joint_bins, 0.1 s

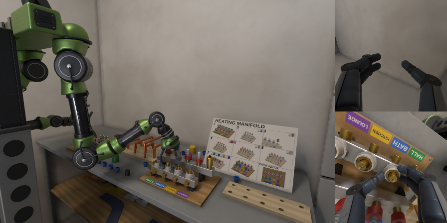R joints 44 -2 125 -8 -87 -168, 348 -500 85, -3 5 -100, -53 85 6, 24, tips 0 -20 144, 12 21 146, -12 21 146. L joints 0 -50 142 1 -15 -1, 394 221 285, 88 0 47, 47 0 -88, 44, tips 0 31 145, 12 -30 147, -12 -30 147. Torso joints 645. Base. Camera -307 -941 481, 81 56 -17, 57 -82 0

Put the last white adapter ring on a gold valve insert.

128 129 128 128 127 128 18 128 117 132 128 137 132 128 137 131 128 128 128 128 128 128 90 128 128 128 128 128 128 128 128 128 128 128 128 128
